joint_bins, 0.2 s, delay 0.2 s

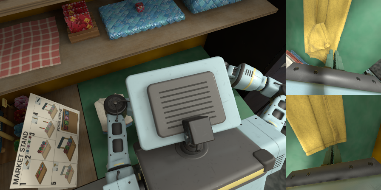R joints 94 71 -66 118 71 -75 -57, 510 -348 73, 36 8 -93, 90 21 37, 5. L joints 122 -6 -97 113 -107 97 42, 350 -76 74, 36 8 -93, -91 -21 -37, 5. Torso joints 369. Base. Camera 28 174 980, 50 -15 -86, -35 -94 -4

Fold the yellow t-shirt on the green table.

134 111 126 104 136 110 119 17 122 139 132 115 139 119 104 17 128 128 128 128
